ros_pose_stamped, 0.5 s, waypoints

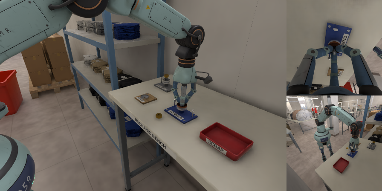R 610 201 64, -1 1 -100, -99 -12 1, 9, tips 0 -12 146, 11 7 147, -11 6 147. Base. Camera 370 -346 390, 13 88 -46, 99 -16 -3
pose: {position: {x: 0.6102, y: 0.2013, z: 0.0640}, orientation: {x: 0.748, y: -0.664, z: -0.005, w: 0.000}}
gripper: {position: 0.0091}
thumb: {thumb_x: 0.0000, thumb_y: -0.0124, thumb_z: 0.1465}
index: {index_x: 0.0113, index_y: 0.0067, index_z: 0.1466}
middle: {middle_x: -0.0105, middle_y: 0.0059, middle_z: 0.1468}
base: {forward: 0.0000, left: 0.0000, turn_left: 0.000}

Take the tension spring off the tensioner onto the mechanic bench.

pose: {position: {x: 0.6095, y: 0.2042, z: 0.1094}, orientation: {x: 0.748, y: -0.664, z: -0.005, w: 0.000}}
gripper: {position: 0.0000}
thumb: {thumb_x: 0.0000, thumb_y: -0.0077, thumb_z: 0.1444}
index: {index_x: 0.0039, index_y: 0.0024, index_z: 0.1427}
middle: {middle_x: -0.0035, middle_y: 0.0024, middle_z: 0.1429}
base: {forward: -0.0001, left: 0.0000, turn_left: 0.000}
